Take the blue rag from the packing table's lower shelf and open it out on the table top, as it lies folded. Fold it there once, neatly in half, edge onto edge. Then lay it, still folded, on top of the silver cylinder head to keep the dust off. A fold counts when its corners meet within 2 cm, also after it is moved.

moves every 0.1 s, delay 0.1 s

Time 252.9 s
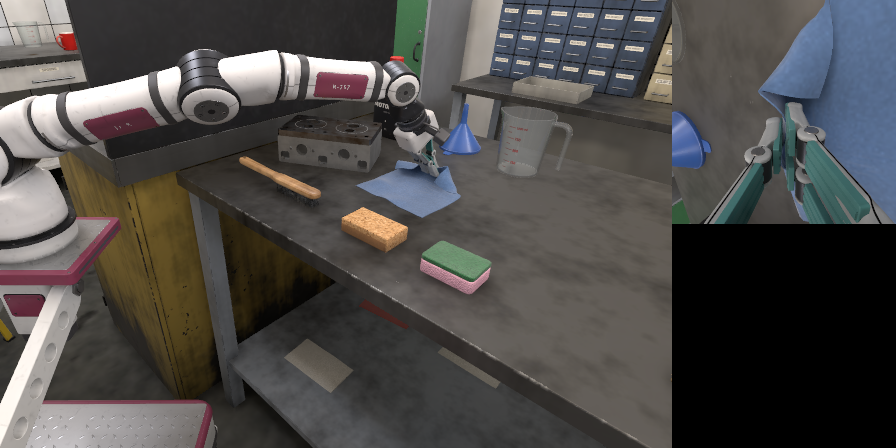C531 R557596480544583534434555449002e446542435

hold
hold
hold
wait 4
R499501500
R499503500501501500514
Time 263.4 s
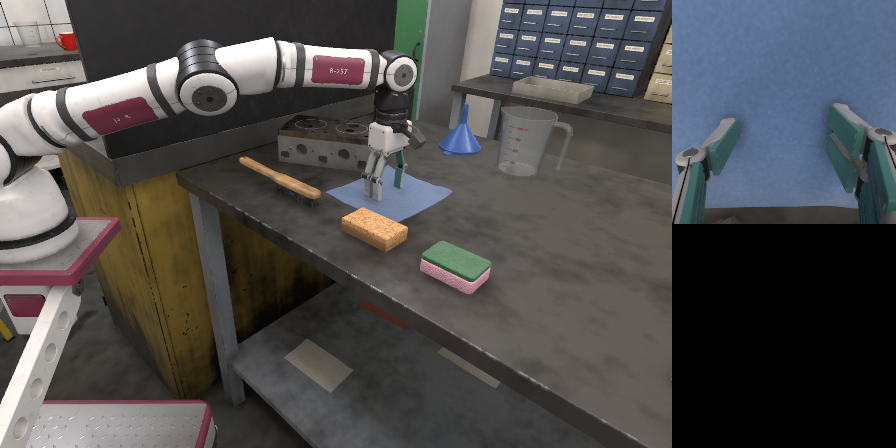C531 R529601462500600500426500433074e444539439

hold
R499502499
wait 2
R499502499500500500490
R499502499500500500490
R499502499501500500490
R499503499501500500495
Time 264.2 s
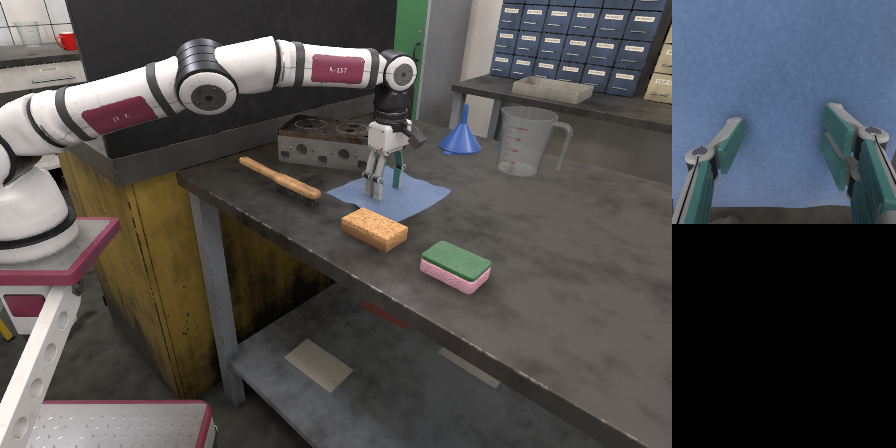C531 R529600462500600500426500433065e444538438

hold
R500503500500500499500
R500502500500500499490
R500502499501500499490
R500502499
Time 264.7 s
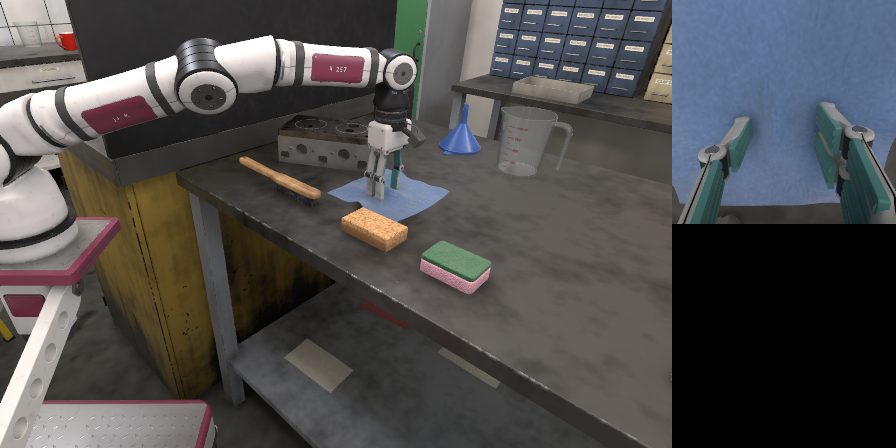C531 R528600462500600500426500433052e444538439

hold
R500502499500500500495
hold
R500502500501500499500
hold
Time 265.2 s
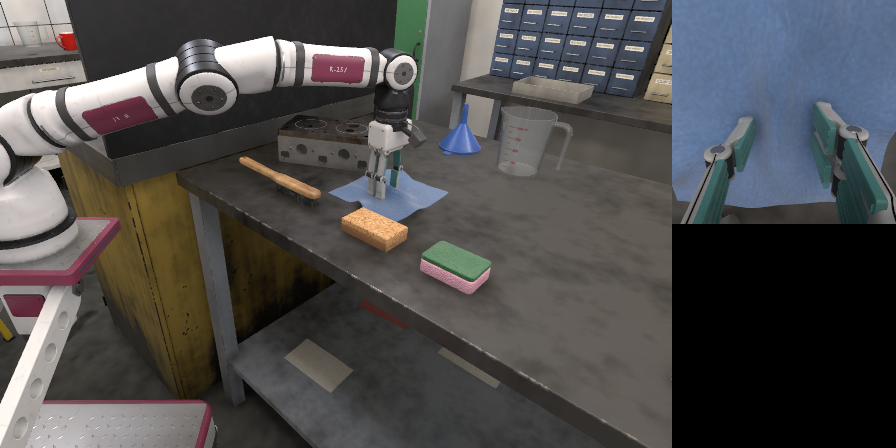C531 R529600462500600500426500433047e444539439

R500502500501500499491
hold
R500502500500500500500
hold
hold
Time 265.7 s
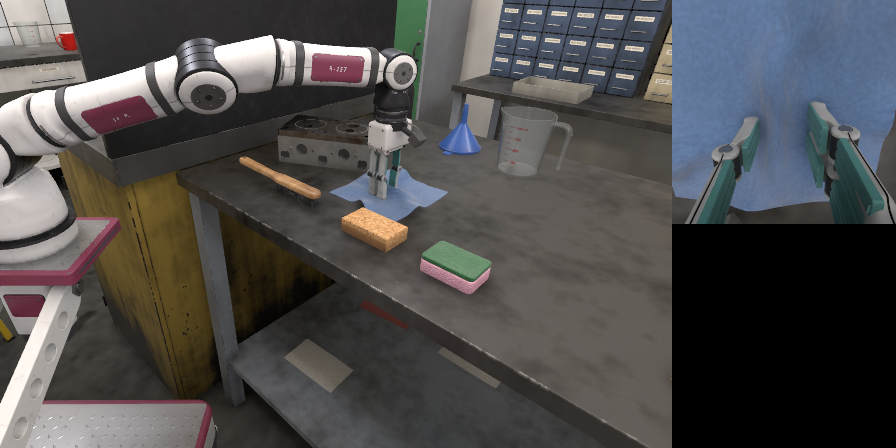C531 R529600462500600500426500433039e444538438

hold
hold
R500500499501500499494
R500499499501500499490
R500499500
R500498501500500500490
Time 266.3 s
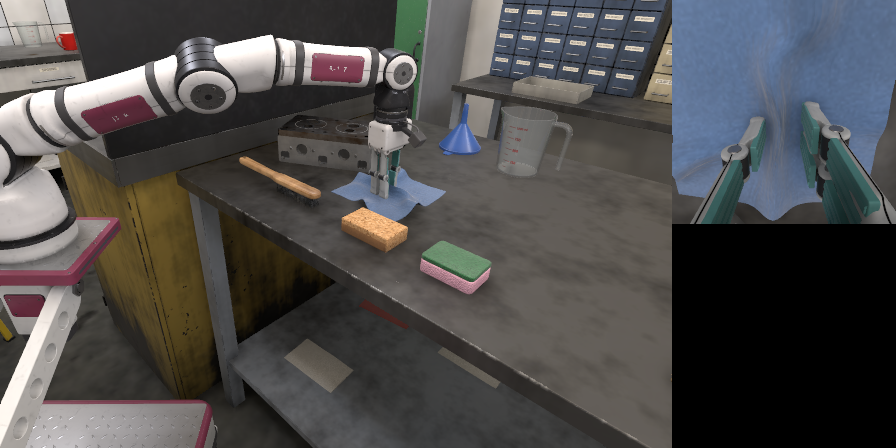C531 R529600462500600500426501433029e444538438

R501498501
hold
hold
hold
R500498499500500500491
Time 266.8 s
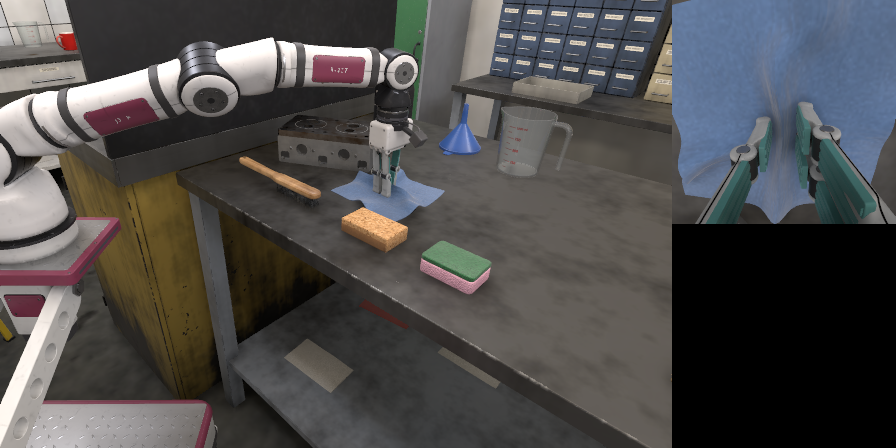C531 R529600463500600500426500433019e444540439

R500498500500500500491
hold
hold
hold
R499498499
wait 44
R499498499500500500495
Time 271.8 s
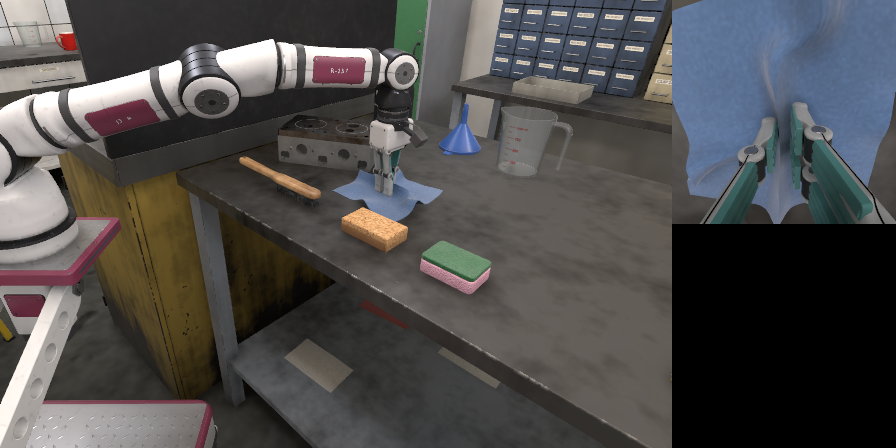C531 R530600463500600500426500433010e445540440

R499498499500500500495
hold
hold
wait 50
R500492499502500497500
R500486500504500495500
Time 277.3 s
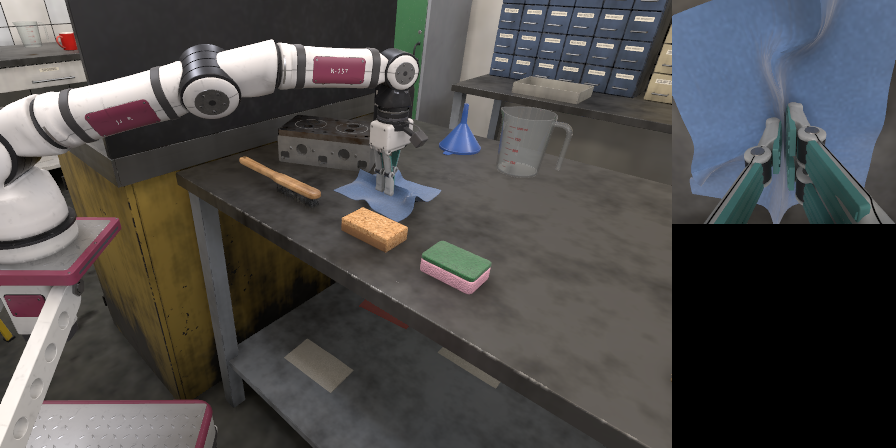C531 R529600463500600500426500433002e445541440

R500480499506500494500
R501478501507500493500
R503475500507500492500
R504476502507500492500
R506477503508500492500
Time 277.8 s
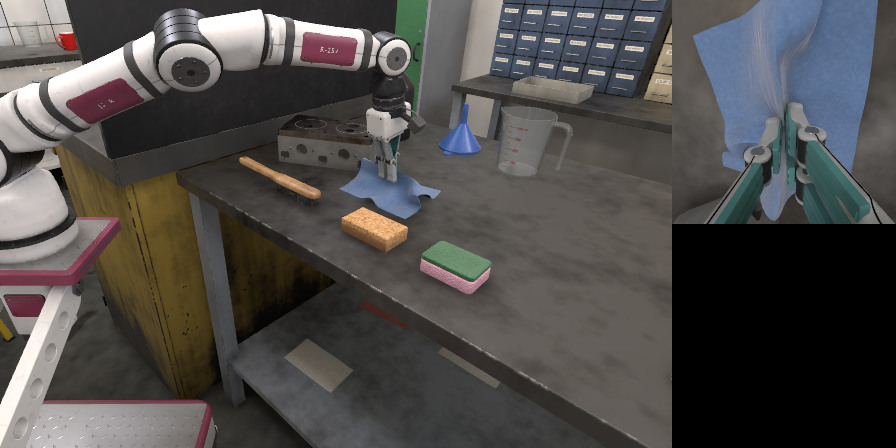C531 R531591463512599510427516434002e440526430

R509478504508500491500
R511480505508500491500
R512483507508500491500
R514486506508500492500
R513488507507500493500
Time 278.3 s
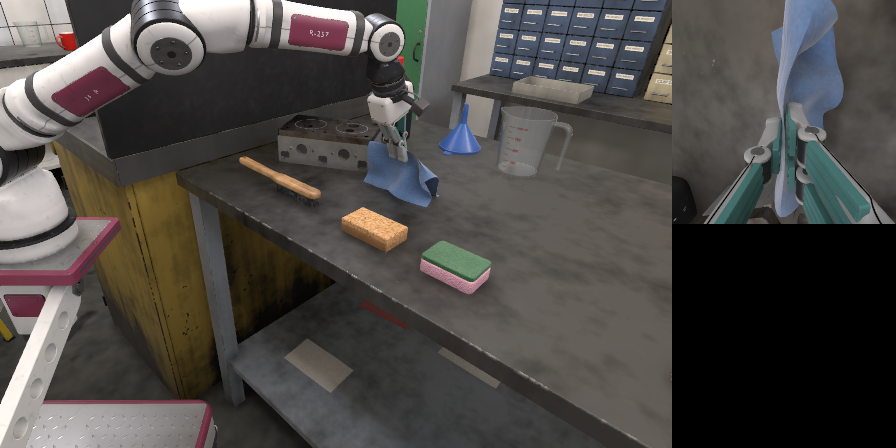C531 R536581466527593524431536438002e436519424

R511491505505500494500
R508493504504500495500
R504495501
R500497500501500499500
hold
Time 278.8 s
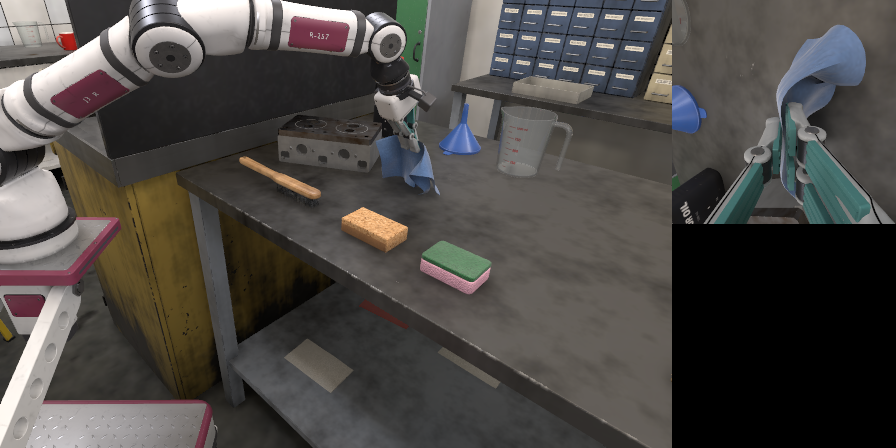C531 R542577469536588532435548441002e437520422

R499498499
hold
hold
hold
hold
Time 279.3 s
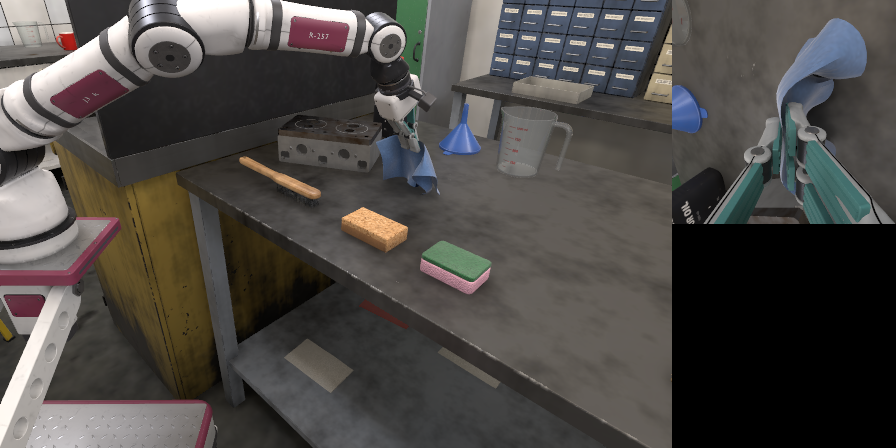C531 R542577469536588532435548441002e437519422

hold
hold
hold
hold
hold
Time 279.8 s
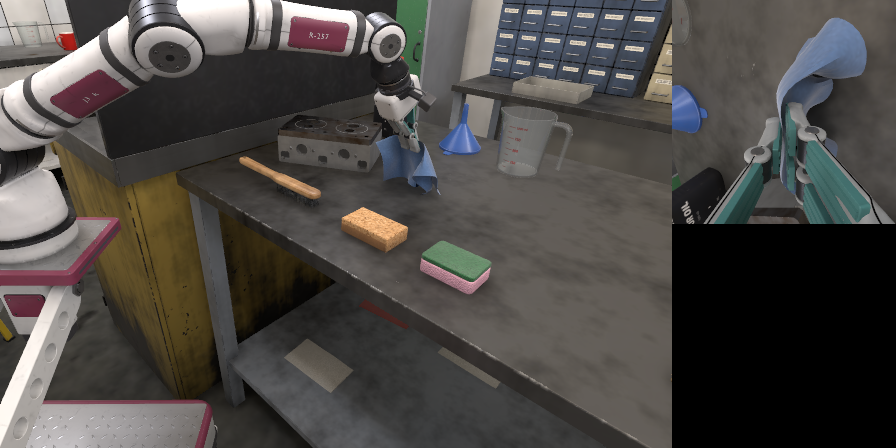C531 R542577469536588532435548441002e437519422

hold
hold
hold
hold
hold
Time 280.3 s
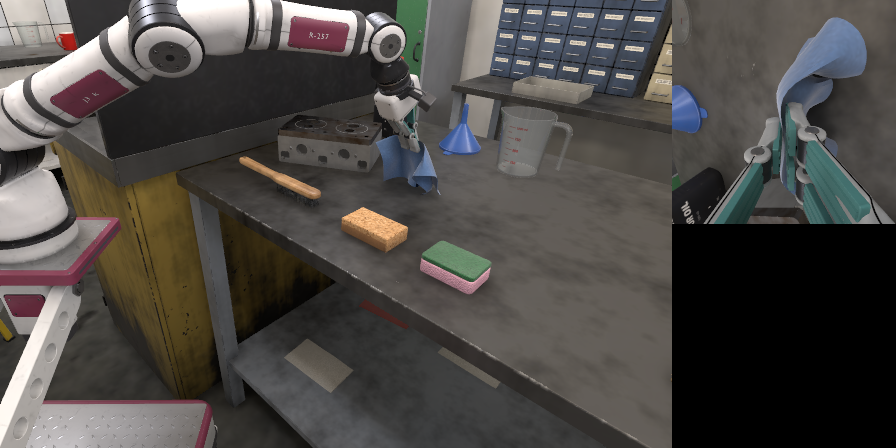C531 R542577469536588532435548441002e437519422

hold
hold
hold
hold
R497498498498500502500
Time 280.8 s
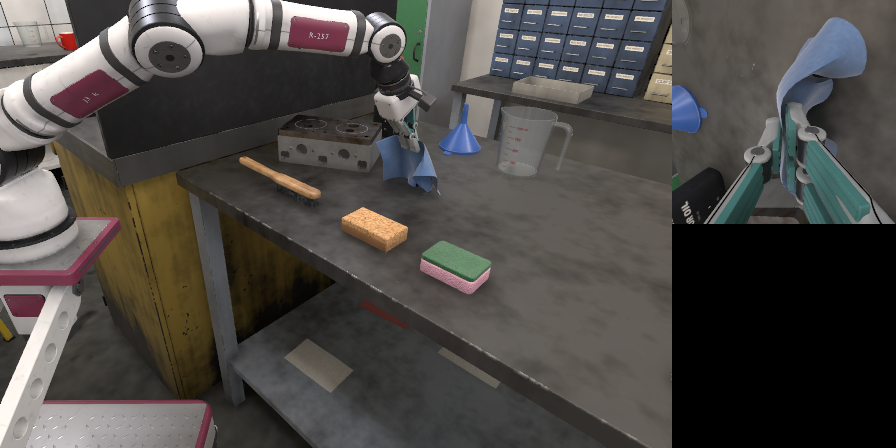C531 R542577469536588532435548441002e437519422

R495498496495500505500
R493499494493500507500
R490499492492500509500
R488499491492500510500
R486499491492500509500
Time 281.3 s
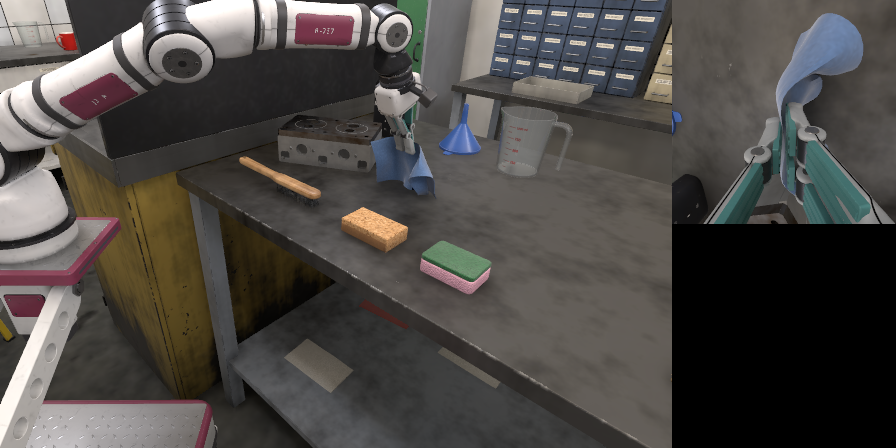C531 R538577467525594522430533437002e439523428

R483499488491500509500
R480500486491500510500
R479500486491500510500
R479500485491500510500
R479499486492500510500
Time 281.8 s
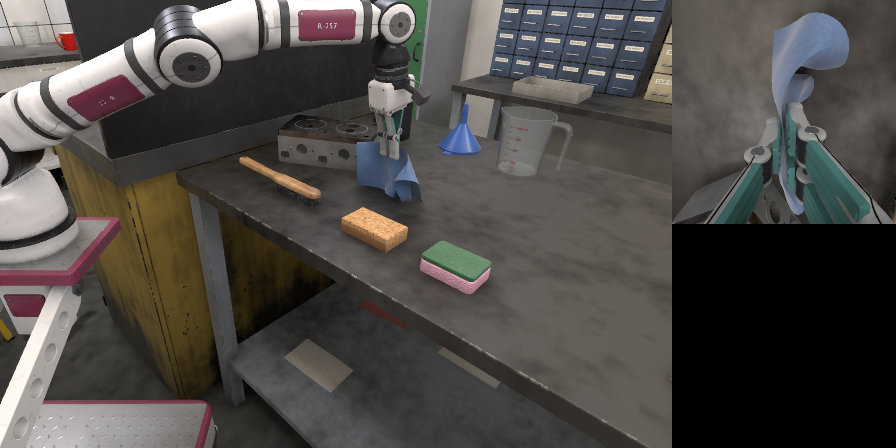C531 R529578460508600506426510433002e440526434

R481500488493500509500
R485499491494500507500
R489499493495500505500
R494498496
R497498498
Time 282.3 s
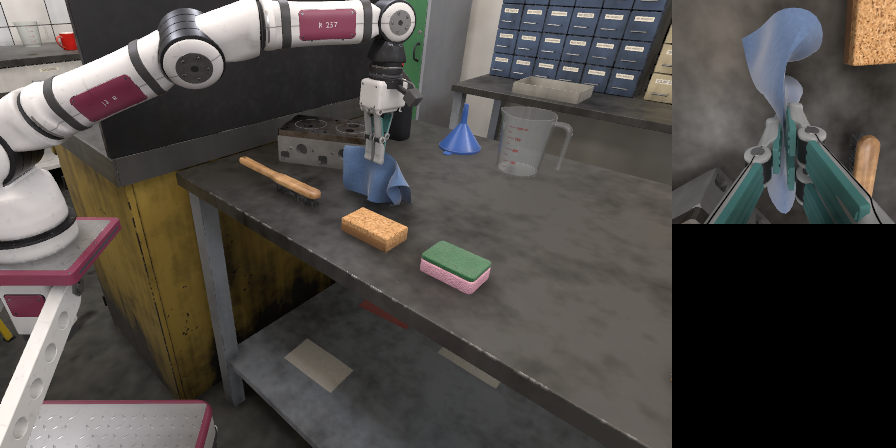C531 R521578455495600495426493433002e440527436

hold
hold
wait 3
R500493496501500499500
R502490493502500498500
R507493497504500496500
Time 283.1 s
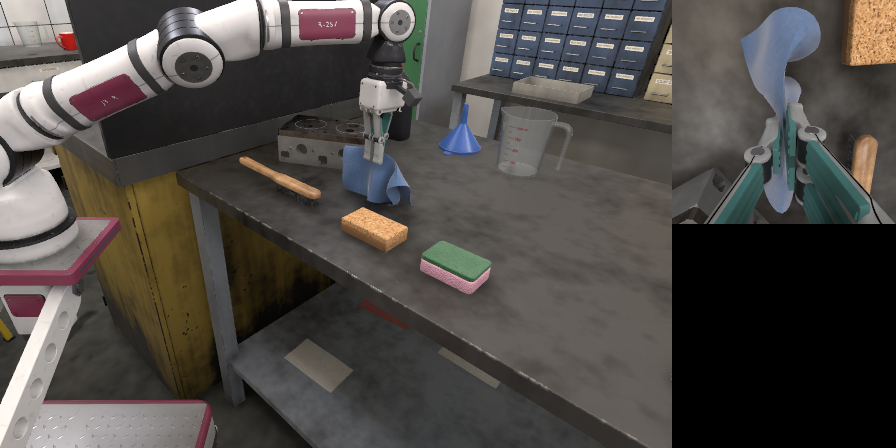C531 R521578454495600495426493433002e440526436

R513501505505500494500
R515505510505500494500
R514506511505500494500
R514507512506500494500
R513508512505500494500
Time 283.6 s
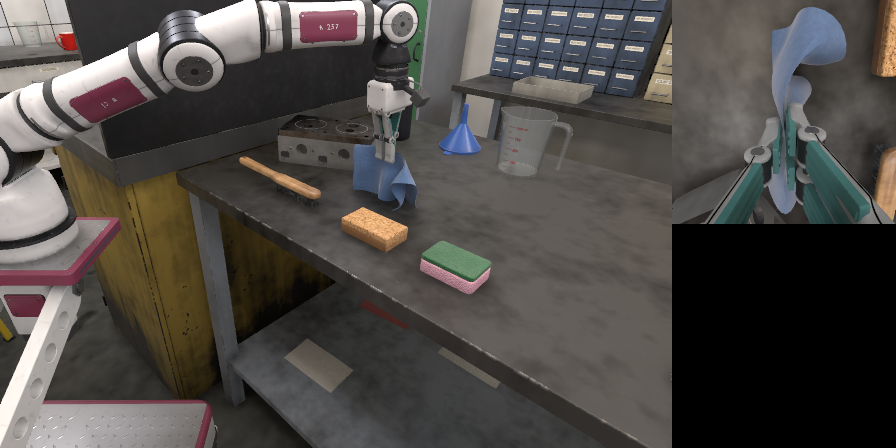C531 R528579457504600504426506433002e441528435

R512509513504500495500
R510510513504500495500
R509511511504500496500
R508512510503500497500
R507514510502500497500
